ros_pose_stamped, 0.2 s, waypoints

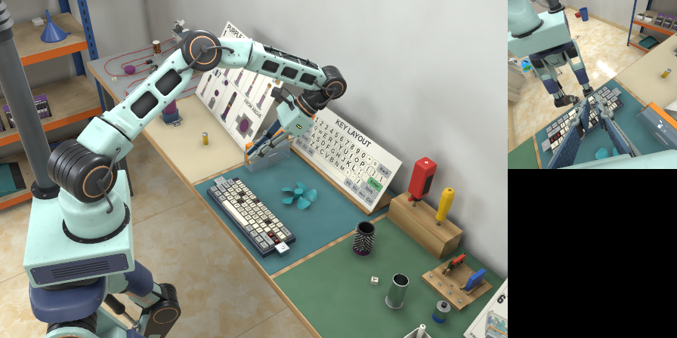R 444 190 967, -69 3 -72, 5 100 0, 14. Base. Camera 198 -864 1838, 17 74 -65, 98 -22 0
pose: {position: {x: 0.4440, y: 0.1900, z: 0.9675}, orientation: {x: -0.022, y: -0.927, z: -0.008, w: 0.374}}
gripper: {position: 0.0137}
base: {forward: 0.0000, left: 0.0000, turn_left: 0.000}

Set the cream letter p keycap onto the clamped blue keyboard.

pose: {position: {x: 0.4497, y: 0.1610, z: 0.9675}, orientation: {x: -0.149, y: -0.915, z: -0.064, w: 0.369}}
gripper: {position: 0.0070}
